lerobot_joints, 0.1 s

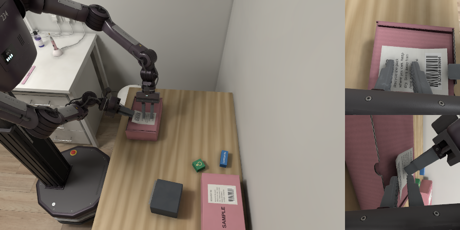R joints 35 -7 -122 55 64 -66 -27, 454 99 98, 91 -2 -42, 42 0 91, 14. L joints 55 28 -82 54 -53 15 18, 534 98 89, -1 -58 -81, -100 2 0, 28. Torso joints 890. Base. Camera 713 -622 1014, -5 62 -78, 100 8 0
{"right_j1.pos": 34.9, "right_j2.pos": -7.3, "right_j3.pos": -122.1, "right_j4.pos": 55.3, "right_j5.pos": 64.4, "right_j6.pos": -66.1, "right_j7.pos": -27.5, "right_grip.pos": 13, "left_j1.pos": 55.3, "left_j2.pos": 28.2, "left_j3.pos": -82.4, "left_j4.pos": 54.2, "left_j5.pos": -52.7, "left_j6.pos": 15.4, "left_j7.pos": 18.0, "left_grip.pos": 25, "t1.pos": 890.5, "forward.pos": 0.0, "left.pos": 0.0, "turn_left.pos": 0.0}

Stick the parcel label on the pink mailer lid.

{"right_j1.pos": 36.1, "right_j2.pos": -7.9, "right_j3.pos": -125.8, "right_j4.pos": 57.6, "right_j5.pos": 68.2, "right_j6.pos": -69.9, "right_j7.pos": -28.9, "right_grip.pos": 15, "left_j1.pos": 55.0, "left_j2.pos": 27.8, "left_j3.pos": -82.7, "left_j4.pos": 53.6, "left_j5.pos": -52.3, "left_j6.pos": 15.0, "left_j7.pos": 17.9, "left_grip.pos": 25, "t1.pos": 888.5, "forward.pos": 0.1, "left.pos": 0.0, "turn_left.pos": 0.0}
